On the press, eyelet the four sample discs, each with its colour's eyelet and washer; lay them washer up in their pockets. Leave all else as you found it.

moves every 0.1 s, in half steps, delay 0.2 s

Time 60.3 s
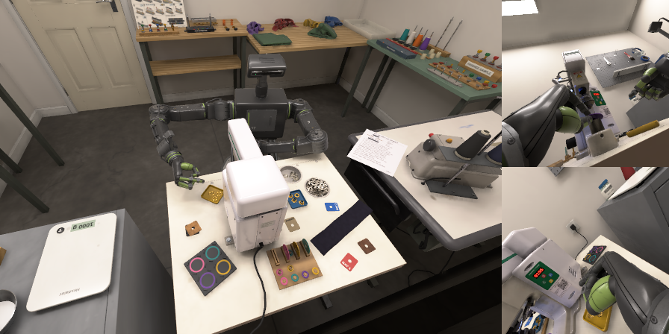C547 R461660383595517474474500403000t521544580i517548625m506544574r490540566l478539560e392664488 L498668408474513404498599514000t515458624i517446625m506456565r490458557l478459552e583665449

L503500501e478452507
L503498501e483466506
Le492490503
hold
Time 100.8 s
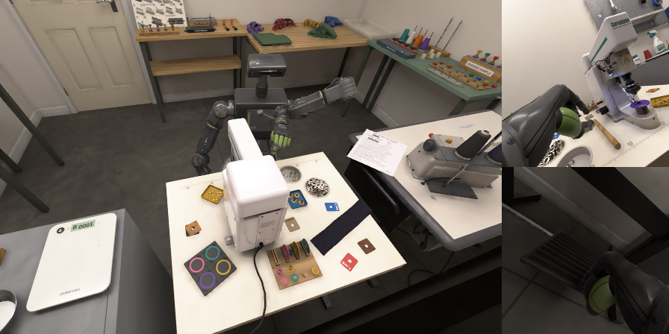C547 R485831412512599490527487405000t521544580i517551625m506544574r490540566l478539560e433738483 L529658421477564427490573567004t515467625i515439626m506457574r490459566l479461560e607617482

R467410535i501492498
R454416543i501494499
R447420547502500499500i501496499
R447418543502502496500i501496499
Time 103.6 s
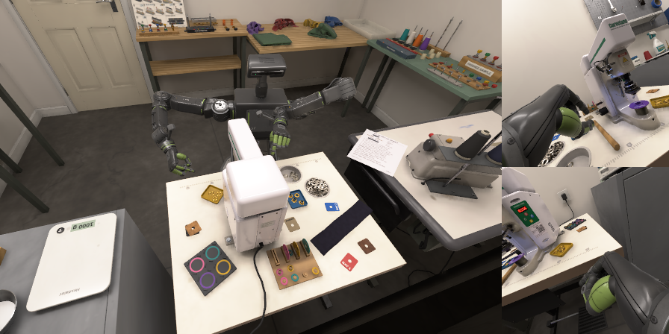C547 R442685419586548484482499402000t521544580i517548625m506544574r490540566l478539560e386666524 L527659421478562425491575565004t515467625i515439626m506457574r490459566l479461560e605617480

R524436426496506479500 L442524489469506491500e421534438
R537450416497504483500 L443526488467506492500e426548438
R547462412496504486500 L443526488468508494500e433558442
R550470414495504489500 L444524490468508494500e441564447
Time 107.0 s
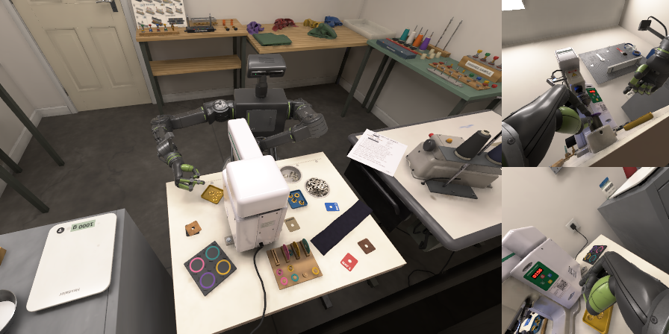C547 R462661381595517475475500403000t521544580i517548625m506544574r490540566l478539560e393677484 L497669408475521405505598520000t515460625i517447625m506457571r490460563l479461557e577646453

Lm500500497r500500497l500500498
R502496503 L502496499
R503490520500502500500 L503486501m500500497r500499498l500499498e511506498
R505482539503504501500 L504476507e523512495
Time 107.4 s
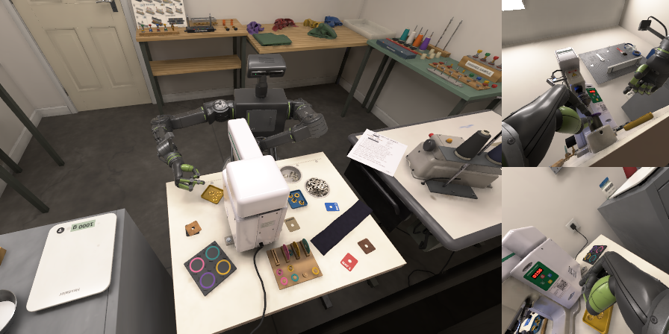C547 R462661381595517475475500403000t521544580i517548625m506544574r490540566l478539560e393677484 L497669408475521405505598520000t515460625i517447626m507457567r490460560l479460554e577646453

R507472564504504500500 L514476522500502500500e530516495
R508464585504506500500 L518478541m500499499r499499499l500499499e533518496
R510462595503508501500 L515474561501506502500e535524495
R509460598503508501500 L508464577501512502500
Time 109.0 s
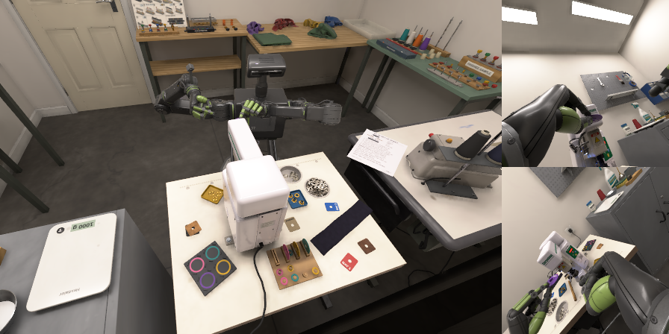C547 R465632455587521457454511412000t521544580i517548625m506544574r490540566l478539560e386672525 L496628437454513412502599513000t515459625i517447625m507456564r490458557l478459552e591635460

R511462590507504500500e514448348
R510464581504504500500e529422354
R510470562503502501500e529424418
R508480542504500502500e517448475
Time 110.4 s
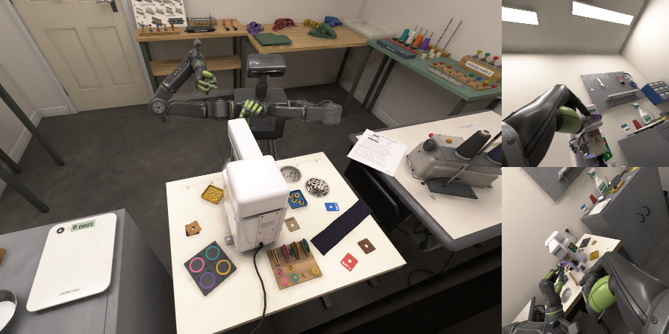C547 R466621482585524452448515416000t521544580i517548625m506544574r490540566l478539560e391654495 L496628437454512412502599513000t515460625i516447625m507456564r490458557l478459552e591635460

hold
B501496501
B503489504
L498500497 B504480507
B506472510
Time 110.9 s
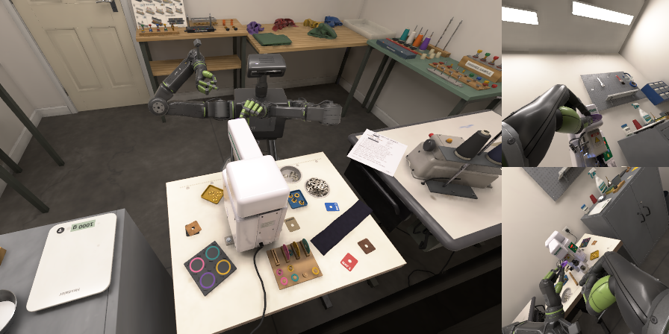C547 R467621482585524453448515416000t521544580i517548625m506544574r490540566l478539560e391654495 L496628437454512412502599513000t515460625i516447625m507456564r490458557l478459552e591635459

B507465513
B509459516
B510453518
B511447520
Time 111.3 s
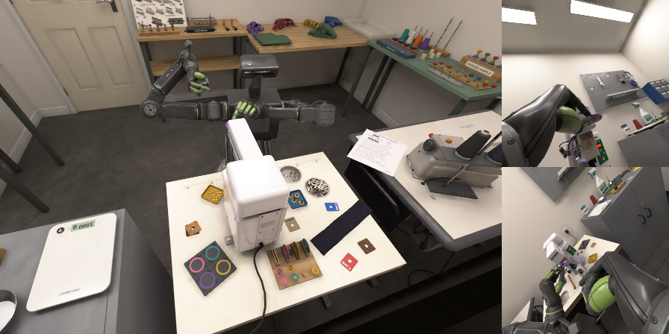C547 R457621477586524455451515414000t521544580i517548625m506544574r490540566l478539560e381654487 L488628433457512411501599513000t515460625i516447625m507456564r490458557l478459552e582635458

B512442521
B513439522
B514437524
B515435525
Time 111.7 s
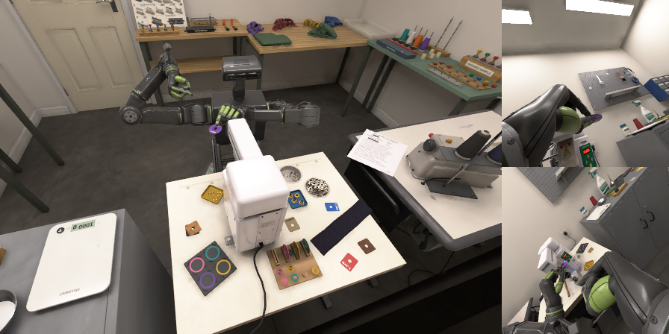C547 R438621467588524460456515411000t521544580i517548625m506544574r490540566l478539560e362654472 L471628424462512408501599513000t515460625i516447625m507456564r490458557l478459552e564635455

B515433525
B514433524
B514434524
B514437524
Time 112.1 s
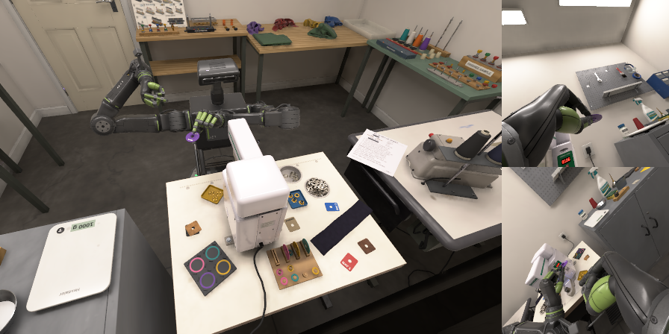C547 R415621451591524467463515408000t521544580i517548625m506544574r490540566l478539560e339654452 L452628411469512406500599513000t515460625i516447625m507456564r490458557l478459552e542635449

B513440523
B512444521
B511448519
B510453517
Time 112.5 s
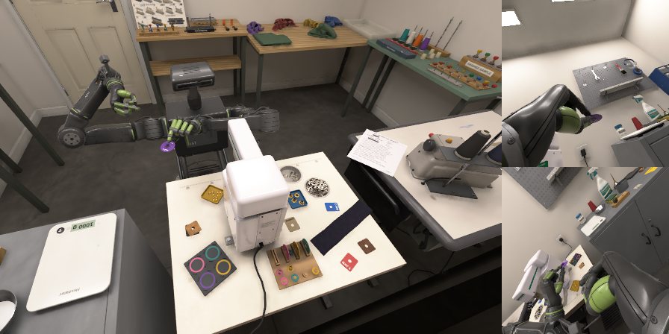C547 R394621435593524474470515406000t521544580i517548625m506544574r490540566l478539560e318654430 L433628398476512404499599513000t515460625i516447625m507456564r490458557l478459552e521635442

B509460515
B507467513
L506498501500500500500 B505474510
B503481507
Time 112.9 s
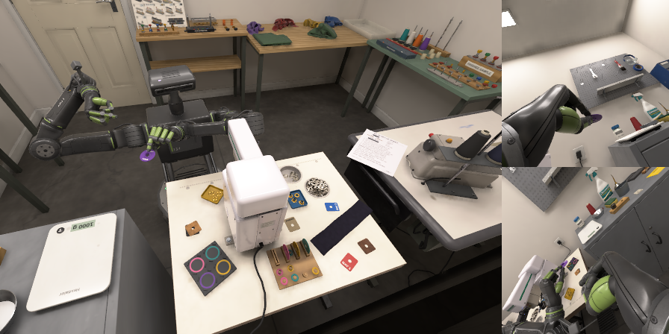C547 R379621422595524479475515404000t521544580i517548625m506544574r490540566l478539560e304654413 L420628387481512403498599513000t515460625i516447625m507456564r490458557l478459552e506635436

B502489504
hold
hold
B500499500
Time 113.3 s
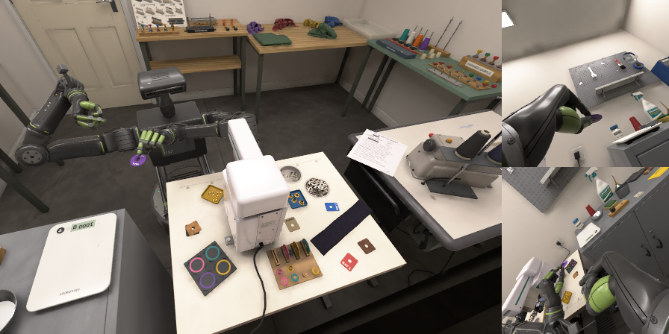C547 R373621416595524481477515404000t521544580i517548625m506544574r490540566l478539560e298654405 L415628382484513402498599513000t515460625i516447625m507456564r490458557l478459552e499635434

B501498501
B501496501
L501500497 B501495501
B501494502
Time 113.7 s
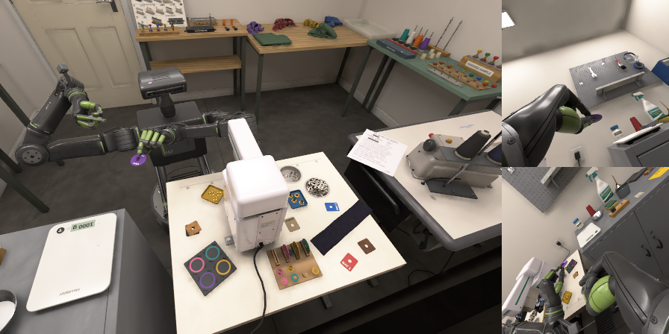C547 R373621416595524481477515404000t521544580i517548625m506544574r490540566l478539560e298654405 L415627382484512402498599513000t515460625i516447625m507456564r490458557l478459552e499635433

B501494502
B501494503
B501493503
B502492503
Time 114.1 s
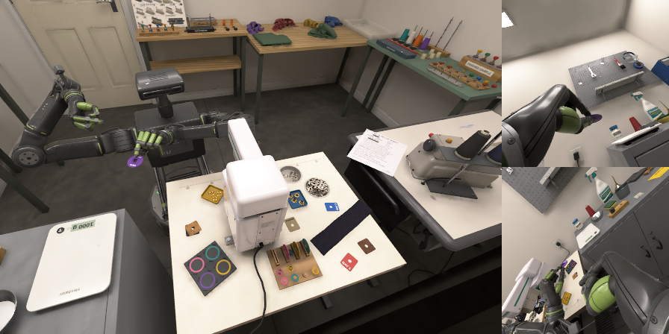C547 R371621415595524481477515404000t521544580i517548625m506544574r490540566l478539560e296654403 L414628381484512402498599513000t515460625i516447625m507456564r490458557l478459552e497635432

B502491503
B502491503
B502491504
B502490504
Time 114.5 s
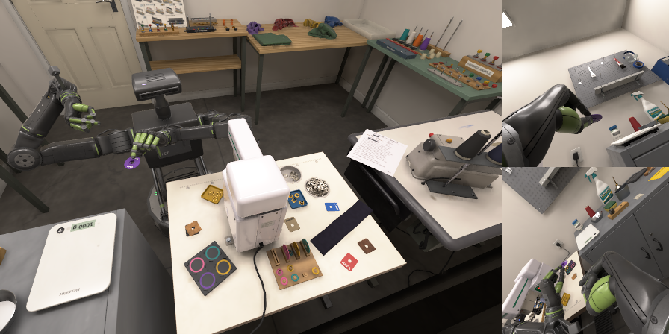C547 R369621412595524482478515404000t521544580i517548625m506544574r490540566l478539560e294654400 L412628379485512402498599513000t515460625i516447625m507456564r490458557l478459552e495635431

B502490504
B502489503
B502489504
B502490504
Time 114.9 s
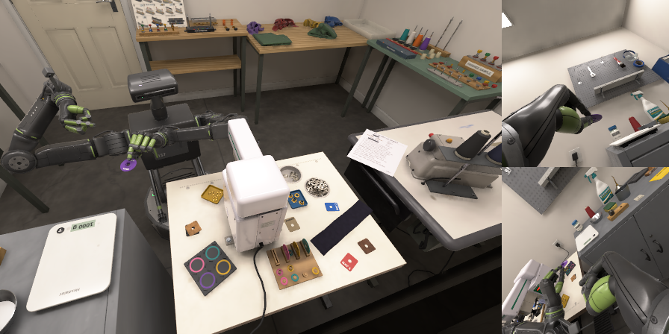C547 R367621409596524483479515403000t521544580i517548625m506544574r490540566l478539560e291654396 L409628376486512402498599513000t515460625i516447625m507456564r490458557l478459552e492635430

B502490504
B502490504
B502489504
B502490503
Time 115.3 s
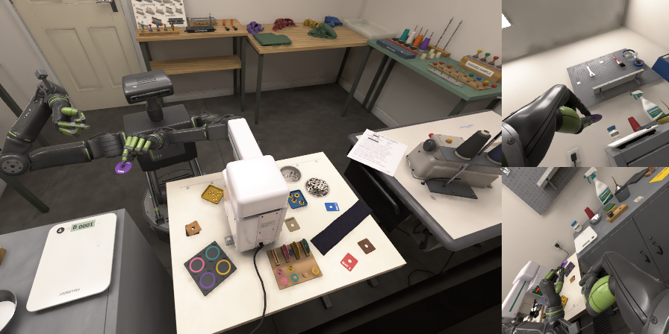C547 R363621406596524484480515403000t521544580i517548625m506544574r490540566l478539560e288654392 L407628374487512402498599513000t515460625i516447625m507456564r490458557l478459552e488635428

B502490503
B502491504
B502491504
B502492503
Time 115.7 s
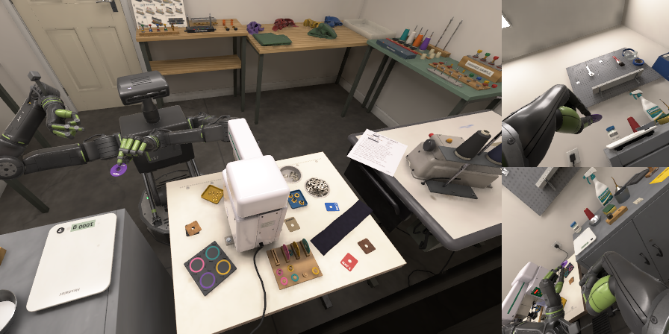C547 R360621403596524485482515403000t521544580i517548625m506544574r490540566l478539560e286654389 L404628371488512401497599513000t515460625i516447625m507456564r490458557l478459552e485635426

B501493502
B501493502
B501494502
B501495502
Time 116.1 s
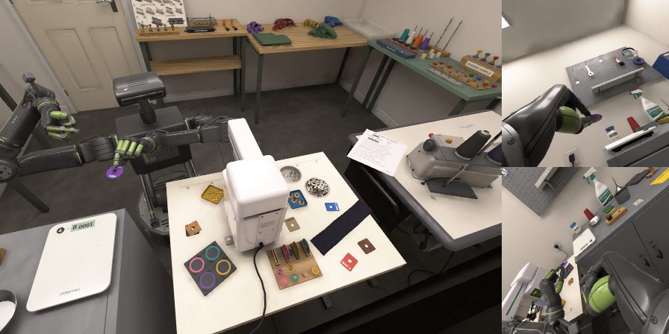C547 R358621401596524486482515403000t521544580i517548625m506544574r490540566l478539560e284654385 L402628369489512401497599513000t515460625i516447625m507456564r490458557l478459552e483635425

B501496502
B501496502
hold
B500498500
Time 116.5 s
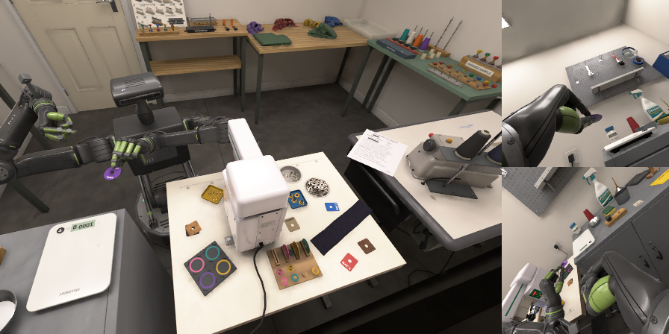C547 R357621399596524487483515403000t521544580i517548625m506544574r490540566l478539560e282654383 L401628368490512401497599513000t515460625i516447625m507456564r490458557l478459552e481635424

hold
hold
hold
hold
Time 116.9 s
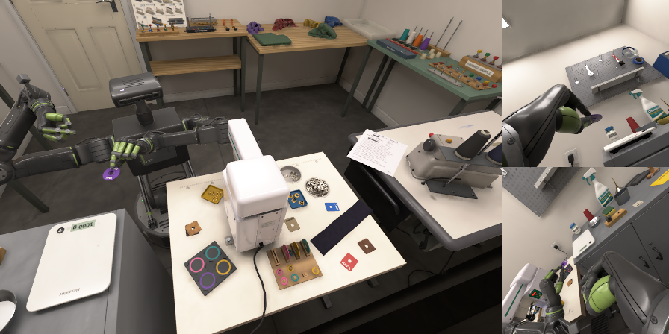C547 R356621399596524487483515403000t521544580i517548625m506544574r490540566l478539560e282654382 L400628367490512401497599513000t515460625i516447625m507456564r490458557l478459552e480635424

hold
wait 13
L518504487506496501500
L533510470514492503500
L551518454520486506500e519510507
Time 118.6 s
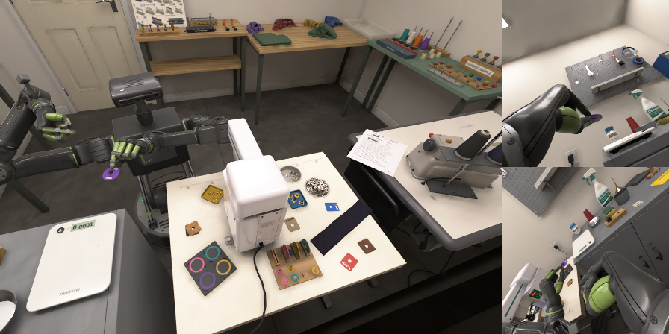C547 R356621399596524487483515403000t521544580i517548625m506544574r490540566l478539560e282654383 L401628367490513401497599513000t515460625i516447625m507456564r490458557l478459552e480635424

L565524441526482507500e521510511
L571526432530480507500e522514510
L573526431531478509500e518514506
L572524434530478510500e512510504
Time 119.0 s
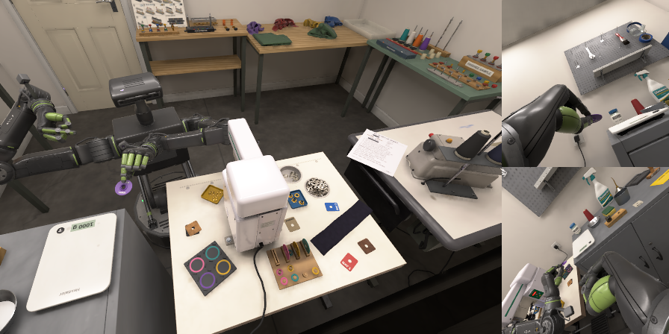C547 R356621399596524487483515403000t521544580i517548625m506544574r490540566l478539560e281654383 L413633356500529404490595529000t515460625i516447625m507456564r490458557l478459552e485637426

L573526431530480507500e508508502
L573526431530480507500e504506500
L573526431530478507500e500506496
L573526431530480507500e492506491
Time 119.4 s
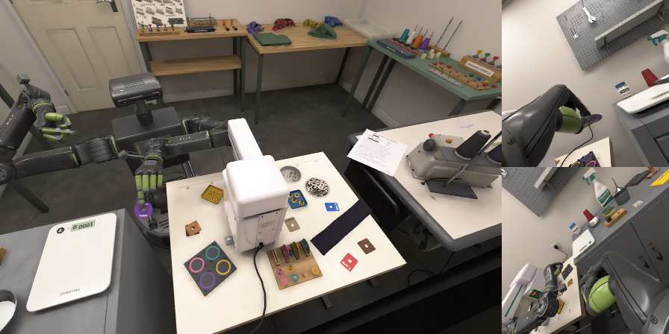C547 R356621399596524487483515403000t521544580i517548625m506544574r490540566l478539560e281654383 L429640342512551415478585547000t515460625i516447625m507456564r490458557l478459552e488640427

L573526431529480508500e487504487
L573526431529480508500
L574526430530478507500
L573526428530478507500
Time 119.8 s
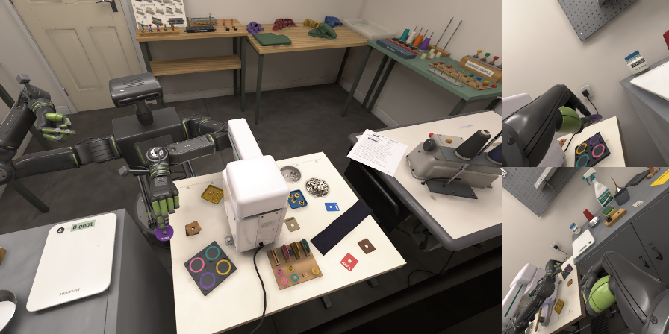C547 R356621399596524487483515403000t521544580i517548625m506544574r490540566l478539560e282654382 L445647328520569431465571561000t515460625i516447625m507456564r490458557l478459552e487641425

L572524429529480508500
L566522435526482507500e444504464
L506498499500498500500
hold
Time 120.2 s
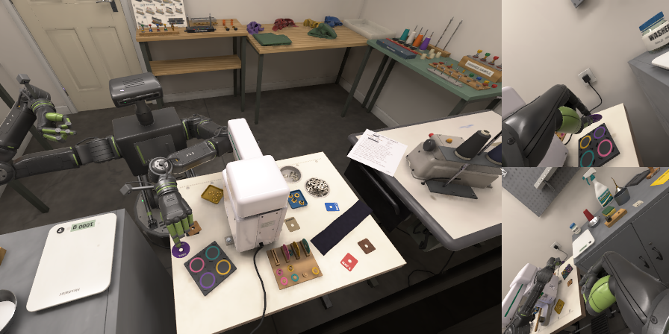C547 R356621399596524487483515403000t521544580i517548625m506544574r490540566l478539560e282654382 L455651318523580445456559567000t515459625i516447625m507456564r490458557l478459552e482643420

hold
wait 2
L503500501t501494498
L506500501 B500498500
L511500503 B499496500
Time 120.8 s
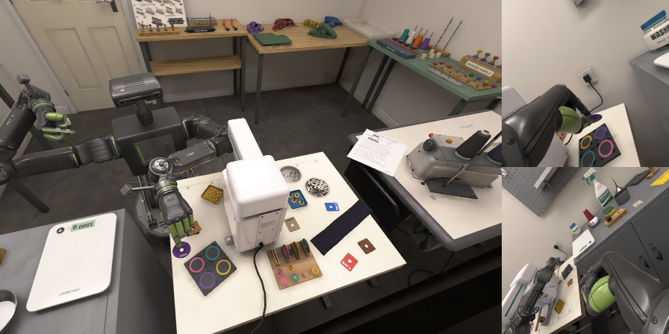C547 R356621399596524487483515403000t521544580i517548625m506544574r490540566l478539560e281654383 L456651318523580445455559567000t515459625i516447625m507456564r490458557l478459552e482643420

L514500503 B499493500
L519498507 B499491500
L523498507 B499489500
L526498507 B498488500
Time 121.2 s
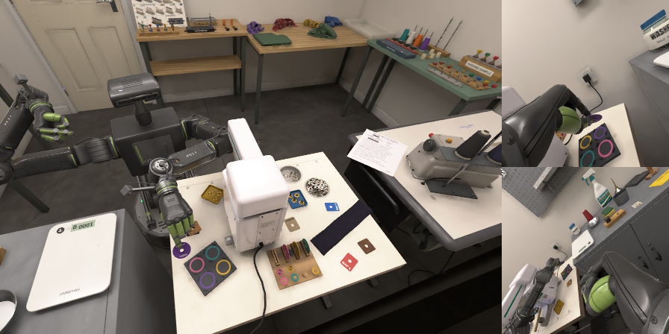C547 R354621398596524487483515403000t521544580i517548625m506544574r490540566l478539560e280655382 L456651318523580445455559567000t515460625i516447625m507456564r490458557l478459552e481644420

L530498510 B498487500
L529498513 B498486501
L531500511 B498485500
L531500509 B498485500
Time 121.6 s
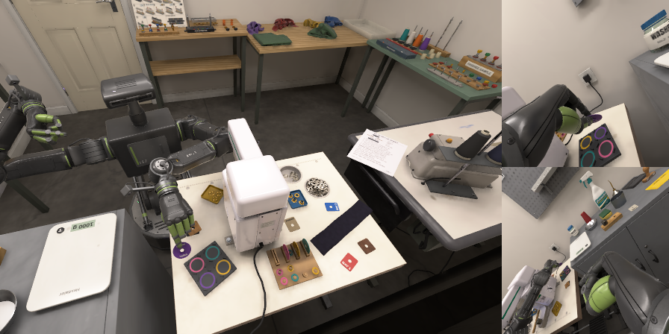C547 R349621396596524487483515403000t521544580i517548625m506544574r490540566l478539560e275654380 L456651318524580445455559567000t515460625i516447625m507456564r490458557l478459552e480644421

L530498510e518498517 B498485500
L531498511 B498485500
L530498510 B498486500
L526500507 B498487500
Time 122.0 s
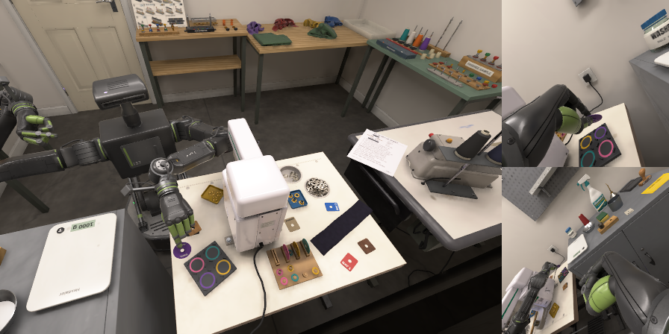C547 R343621394596524487483515403000t521544580i517548625m506544574r490540566l478539560e269654378 L457651318524580445455559567000t515460625i516447625m507456564r490458557l478459552e478645422

L524500509 B498488500
L520498509 B498490500
L518498506 B499492500
L514498503 B499494500
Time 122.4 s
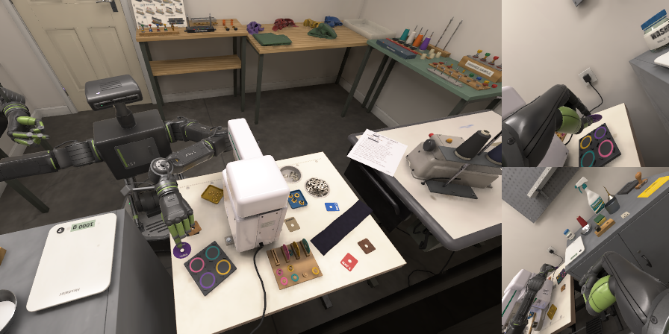C547 R337621392596524487483515403000t521544580i517548625m506544574r490540566l478539560e263654376 L456651318524580445455559567000t515460625i516447625m507456564r490458557l478459552e476646424

L511500503 B500496500
hold
hold
hold
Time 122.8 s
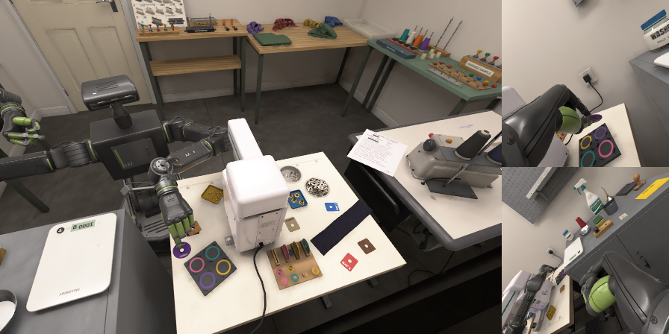C547 R335621391596524487483515403000t521544580i517548625m506544574r490540566l478539560e261654375 L456651318524580445455559567000t515460625i516447625m507456564r490458557l478459552e475646424

hold
hold
L513502490506498501500
L526508477509494504500
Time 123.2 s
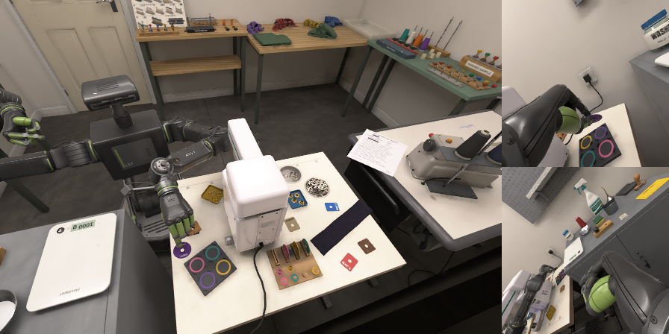C547 R335621391596524487483515403000t521544580i517548625m506544574r490540566l478539560e261654375 L457651318524580445455559567000t515460625i516447625m507456564r490458557l478459552e475646424

L538514462515490505500
L546518450519486504500
L552518447522486505500
L550520448522486505500
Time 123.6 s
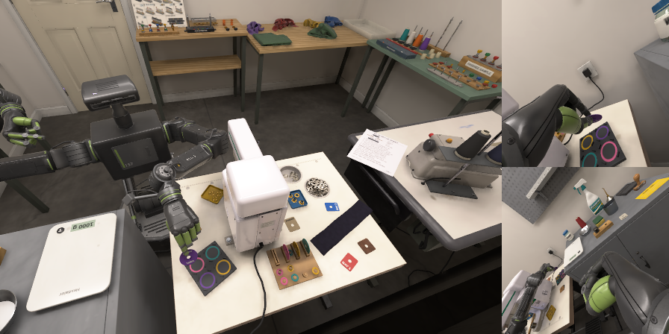C547 R335621391596524487483515403000t521544580i517548625m506544574r490540566l478539560e260654375 L463654312524585454450552569000t515460625i516447625m507456564r490458557l478459552e472647420

L543524459517488504500
L530530469511490503500
L520530483506494501500
L507528493
